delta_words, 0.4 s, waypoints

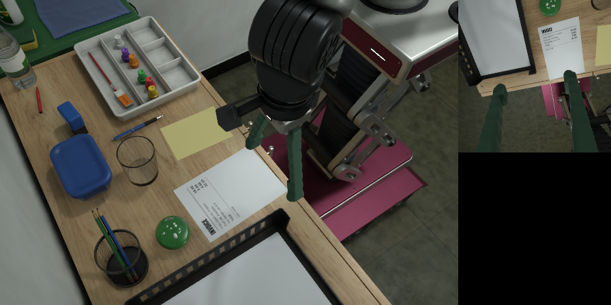R 70 542 327, 1 100 1, -54 0 84, 96. Camera 799, 0 84 55, 100 0 0

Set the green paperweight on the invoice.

R left 117 down 98 near 13 tipaway 0
